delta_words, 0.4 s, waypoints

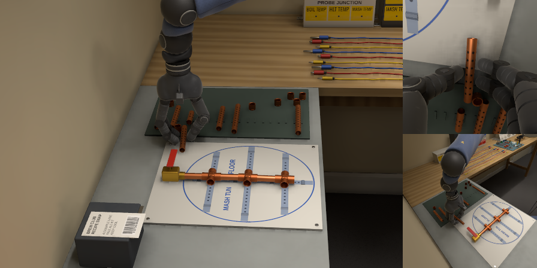R -90 883 1462, 0 100 0, -100 0 3, 19, tips 0 -21 176, 15 20 178, -15 20 178. Base. Camera 913, -3 52 85, 100 5 0

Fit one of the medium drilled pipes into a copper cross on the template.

R right 0 tipaway 0 close 11t500505500i500495500m500495500 B500500500
